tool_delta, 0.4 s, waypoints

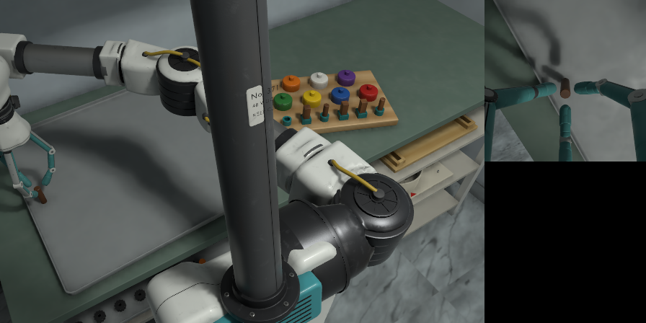R -455 773 634, 0 100 -1, 93 0 -37, 26, tips 0 -20 200, 17 10 200, -17 10 200. Base. Camera 836, 0 74 67, 100 0 0

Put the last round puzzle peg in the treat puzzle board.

R500499516500500500490t500505500i495497500m504497500 B500500500
